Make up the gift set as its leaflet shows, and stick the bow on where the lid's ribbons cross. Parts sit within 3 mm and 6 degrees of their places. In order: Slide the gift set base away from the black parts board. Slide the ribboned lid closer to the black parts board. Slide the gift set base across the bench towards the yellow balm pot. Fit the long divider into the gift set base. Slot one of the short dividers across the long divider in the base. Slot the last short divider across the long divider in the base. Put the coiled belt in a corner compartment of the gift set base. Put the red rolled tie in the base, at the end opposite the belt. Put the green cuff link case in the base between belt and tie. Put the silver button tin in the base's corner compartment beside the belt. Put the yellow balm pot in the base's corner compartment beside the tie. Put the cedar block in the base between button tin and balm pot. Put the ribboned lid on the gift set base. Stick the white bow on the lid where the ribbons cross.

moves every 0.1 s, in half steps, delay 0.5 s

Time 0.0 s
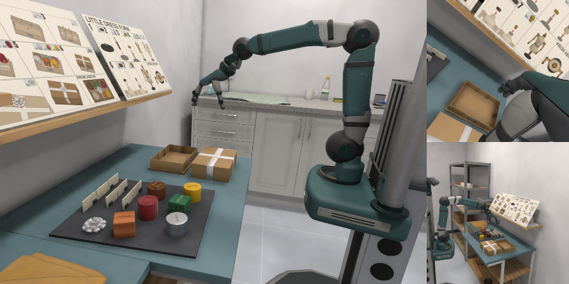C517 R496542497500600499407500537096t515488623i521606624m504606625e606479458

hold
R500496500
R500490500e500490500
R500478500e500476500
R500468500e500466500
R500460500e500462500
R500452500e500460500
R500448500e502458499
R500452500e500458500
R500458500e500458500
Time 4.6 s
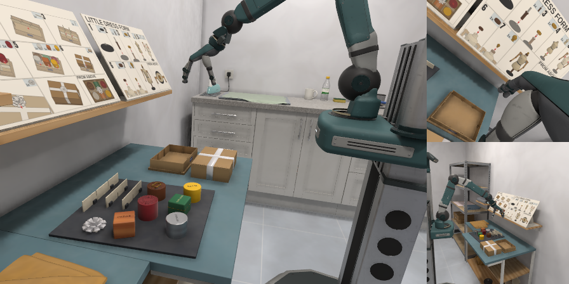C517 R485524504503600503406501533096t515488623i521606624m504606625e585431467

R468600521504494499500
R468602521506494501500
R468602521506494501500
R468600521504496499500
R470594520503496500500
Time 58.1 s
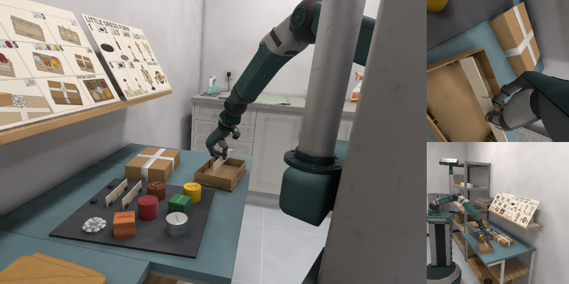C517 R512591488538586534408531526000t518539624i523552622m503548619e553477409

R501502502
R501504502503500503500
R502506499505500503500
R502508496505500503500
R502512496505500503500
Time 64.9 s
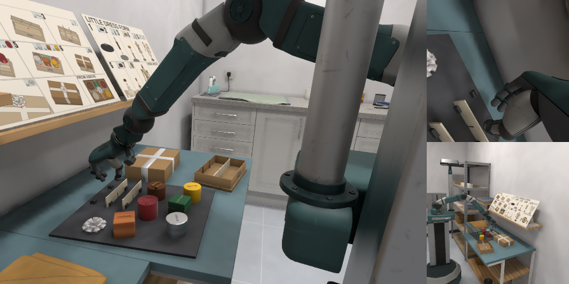C517 R427589426502592539400500503025t515526624i521567626m504567625e514482375

R501518502
R503538503
R503550503
R501550502
R500542500
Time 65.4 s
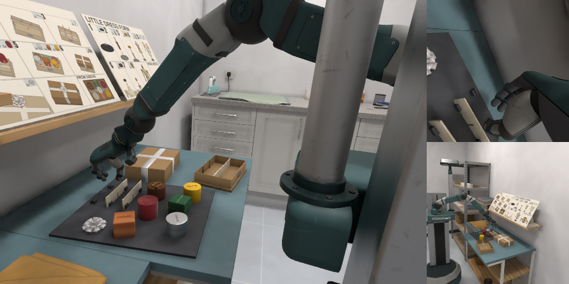C517 R428589427502592539400500504025t515526624i521567626m504567625e514482375

R502534499
R500518500
hold
hold
R502500499
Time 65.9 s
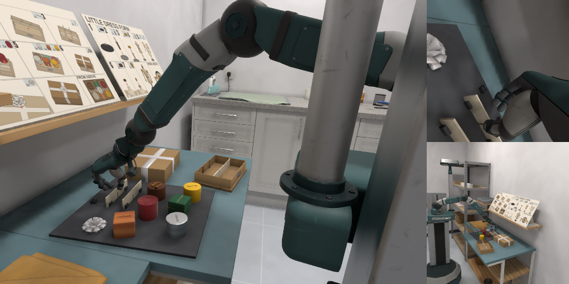C517 R428598427502592539400501504025t515526624i521567626m504567625e512489377

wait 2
Rt501508501i501495500m500494500
Rt501510500i501490498m500491497
Rt501511499i500490497m500491497
Rt502514497i499490497m500491496
Rt502512497i499492497m500492497
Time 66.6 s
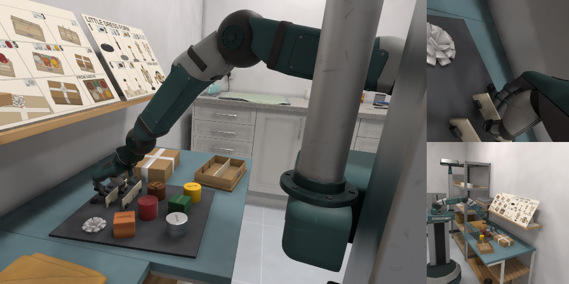C517 R428603427502592539400500504025t515526624i521567626m504567625e512492377

Ri499493498m501493498
Rt502513496i500492497m501493497
Rt501514495i500492497m501493497
Rt501515495i500491497m500492497
Ri499491496m500492496
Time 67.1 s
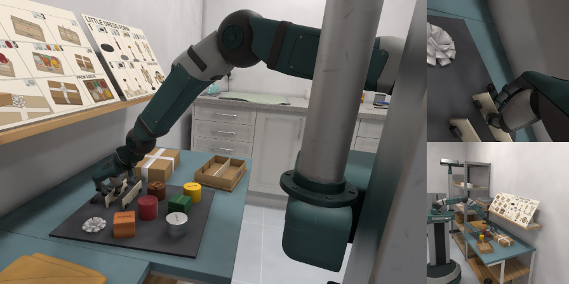C517 R428603427502592539400500504001t516540623i521555623m504556621e512492377

Ri498490496m500491495
Ri498490495m500491494
R500498500
R500486500
R500472500
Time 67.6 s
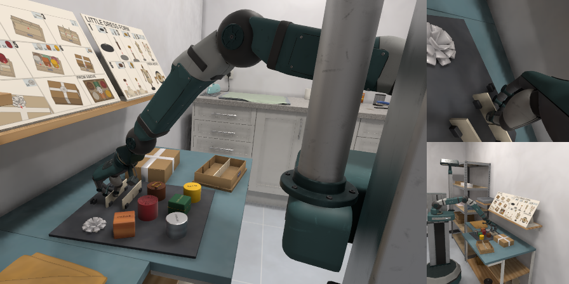C517 R428603427502592539400500504000t517540624i522553623m505551621e512492377

R502458499
R508450494500498497500
R526442475
R546440459499496496500
R563452442499494493500
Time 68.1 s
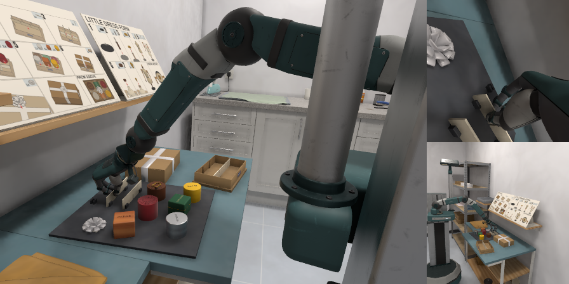C517 R428601427502592539400501504000t516539624i521552622m502549620e512491377

R573470431499492493500
R577486427501490492500
R580494428499490490500
R581498425499490490500
R581500425499488490500
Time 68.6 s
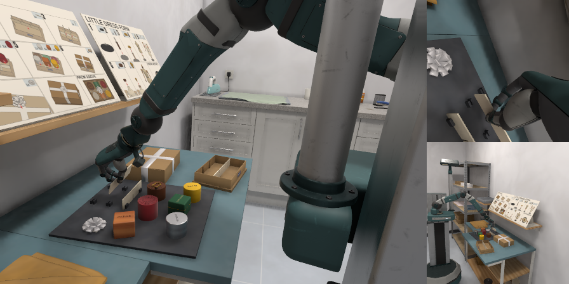C517 R435587421503592540400503501000t517539625i521552622m503548619e516476374

R581502425499488490500
R581502425499488490500
R582502424499486490500
R581502425501486492500
R577504427499486493500
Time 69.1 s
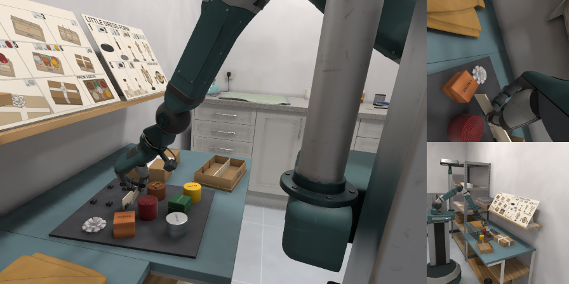C517 R456584402505591541401510492000t517539625i521552622m503548619e523459366

R573506431499486493500
R556510445499490496500
R537512464499494498500
R519508482
hold
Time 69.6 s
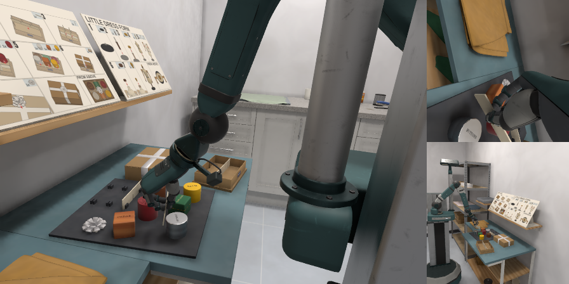C517 R477584382507590542404517480000t517539625i521552622m503548619e530449358

hold
hold
hold
B500500502
B500500511
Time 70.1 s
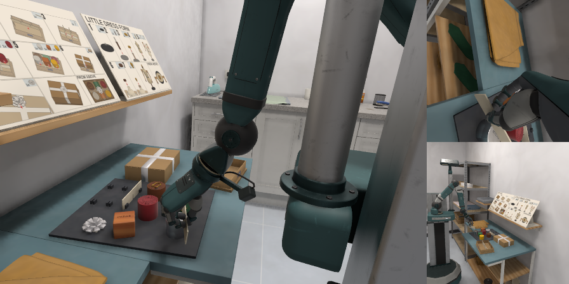C517 R488586372506590542405519474000t517539625i521552622m503548619e531446354

B500500529
R500500497 B500500546
B500500556
B500500555
B500500545
B500500528
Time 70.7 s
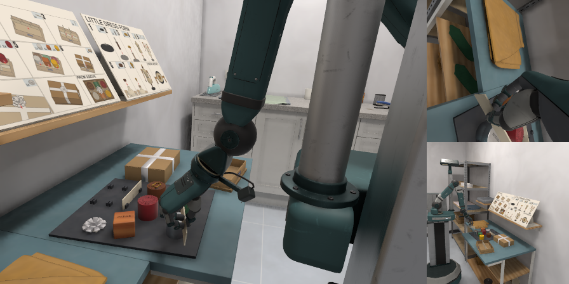C517 R487586370506590542406519472000t517539625i521552622m503548619e531446353

B501500510
R501500502 B504500500
B510500498
B516500499
B522500499
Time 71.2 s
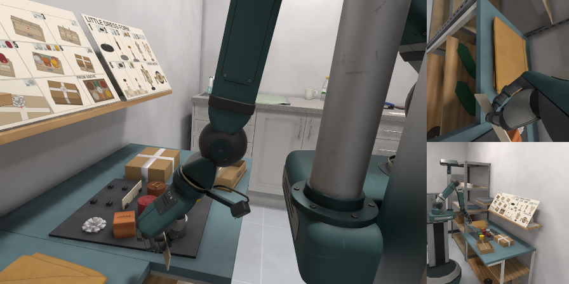C517 R480586352498590543413519455000t517539625i521552622m503548619e526446344

B527500499
B532500499
B537500499
B543500500
B548500500
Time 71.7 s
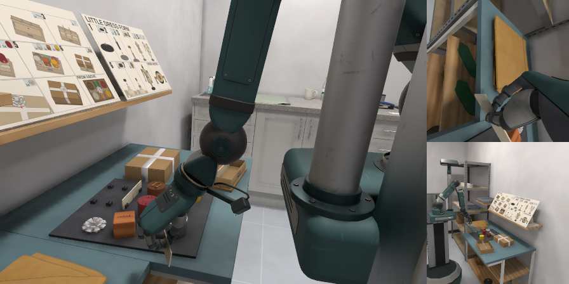C517 R480586357498590543413519455000t517539625i521552622m503548619e526446347

B552500500
B555500500
B559500500
B563500500
B566500500
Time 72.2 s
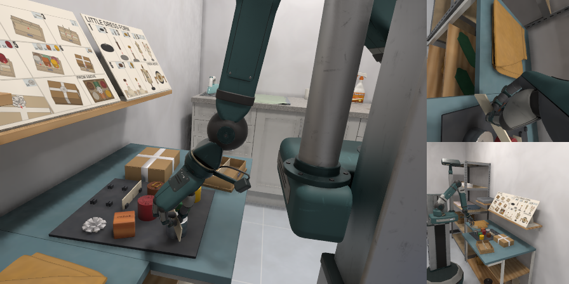C517 R483586376498590543413519455000t517539625i521552622m503548619e529446365

B568500500
B571500500
B573500500
B574500500
B575500500
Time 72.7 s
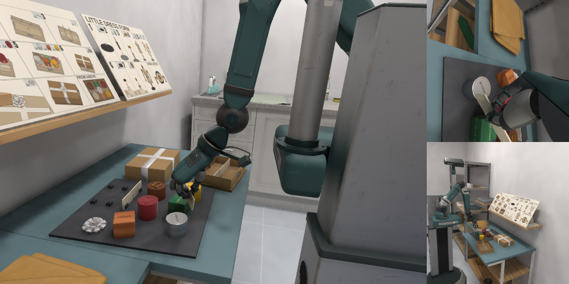C517 R488586407498590543413519455000t517539625i521552622m503548619e533446395

B576500500
B576500500
B575500500
B574500501
B573500501
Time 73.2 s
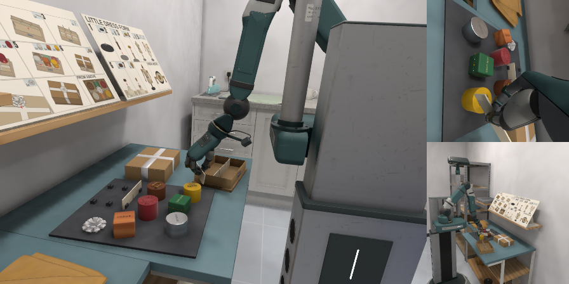C517 R493586445498590543413519455000t517539625i521552622m503548619e539446432

B572500500
B570500500
B567500500
B564500500
B561500500
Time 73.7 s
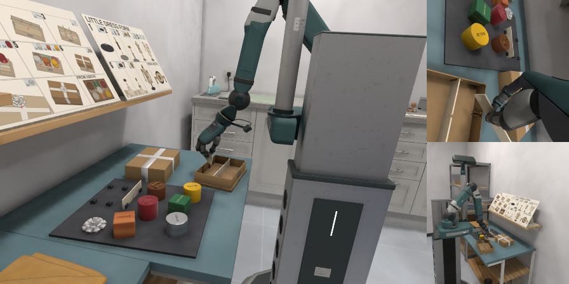C517 R499586484498590543413519454000t517539625i521552622m503548619e545446472

B558500500
B553500500
B549500500
B544500500
B540500500
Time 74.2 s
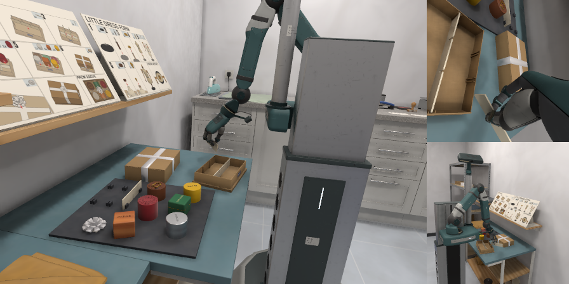C517 R504586520498590543413519454000t517539625i521552622m503548619e550446508

B535500500
B530500500
B524500500
B518500500
B513500500
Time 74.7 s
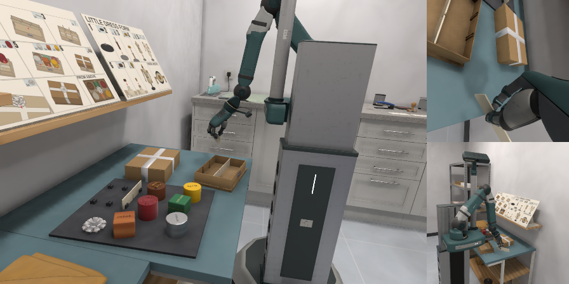C517 R508586547498591542413519454000t517539625i521552622m503548619e554446536

B507500501
B502500503
B500500510
B500500521
B500500533
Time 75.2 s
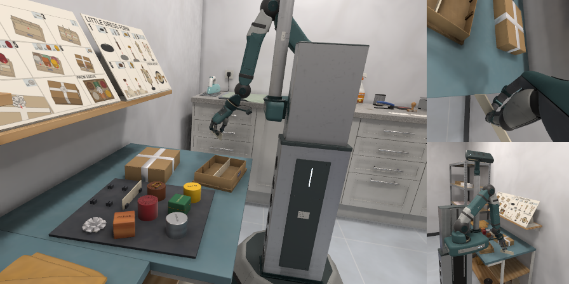C517 R510586560498591542413519454000t517539625i521552622m503548619e556446550

B500500544
R499498498 B500500554
R499498498500498500500 B500500563
B500500569
B500500574
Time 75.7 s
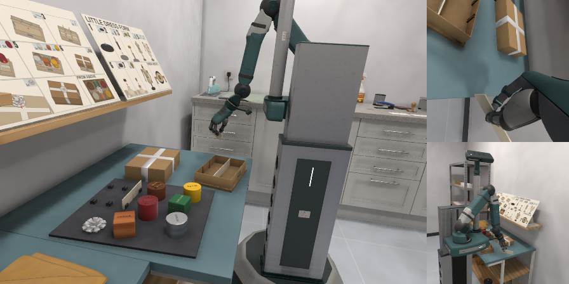C517 R509586557496590542415519451000t517539625i521552622m503548619e556446551

R502500499 B500500578
B500500580
B500500580
B500500578
B500500574
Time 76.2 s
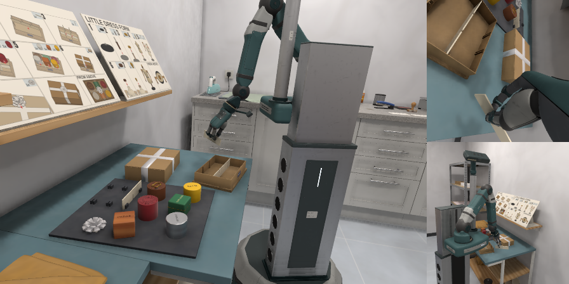C517 R505586534486590541428519433000t517539625i521552622m503548619e553446539

B500500568
B500500561
B500500553
R498500501 B500500544
B500500533
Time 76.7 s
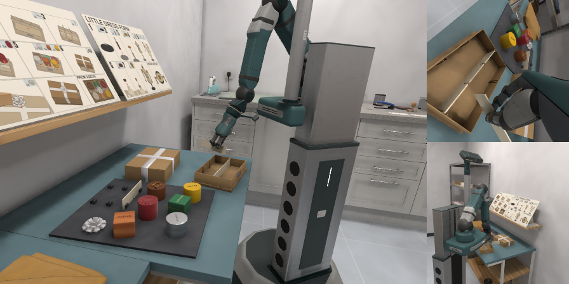C517 R509586504475590535451519415000t517539625i521552622m503548619e553446523

B500500521
R501500502
R500500503
hold
R500500500500500500500
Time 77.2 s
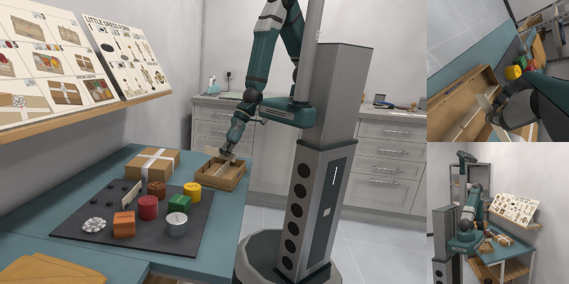C517 R516586485469590529469519407000t517539625i521552622m503548619e556446511

hold
hold
R498510486502496499500
R497520474505494496500
R495526475505494496500
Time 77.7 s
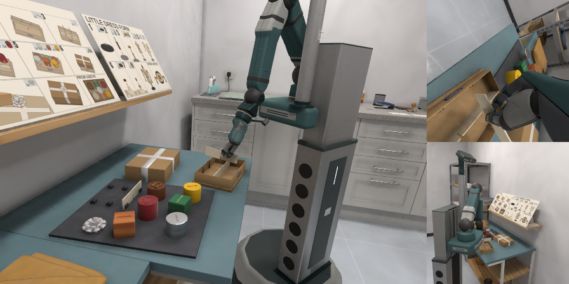C517 R517586483468590529471519406000t517539625i521552622m503548619e556446509

R497526484
R501522492
R502516496500500500500
R502510499
R503506500
R504504499
